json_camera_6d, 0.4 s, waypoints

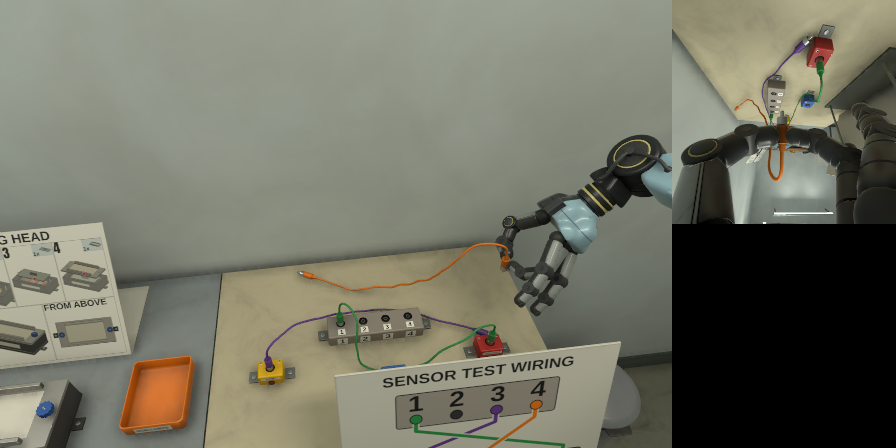R 335 77 864, -66 63 41, 20 68 -71, 7, tips 0 -18 158, 30 94 176, 0 12 161, -30 94 176. Base. Camera 1719, -4 -72 -69
{"arm": {"position": [0.335, 0.077, 0.864], "rotation": [0.725, 0.379, 0.575, 0.204, 0.679, -0.705], "gripper": 0.007, "thumb": [0.000, -0.018, 0.158], "index": [0.030, 0.094, 0.176], "middle": [0.000, 0.012, 0.161], "ring": [-0.030, 0.094, 0.176]}, "base": [0.000, 0.000, 0.000]}

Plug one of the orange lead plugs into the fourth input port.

{"arm": {"position": [0.263, 0.043, 0.817], "rotation": [0.831, 0.409, 0.377, -0.086, 0.765, -0.639], "gripper": 0.000, "thumb": [0.000, -0.001, 0.147], "index": [0.030, 0.094, 0.176], "middle": [0.000, -0.013, 0.143], "ring": [-0.030, 0.094, 0.176]}, "base": [0.000, 0.000, 0.000]}
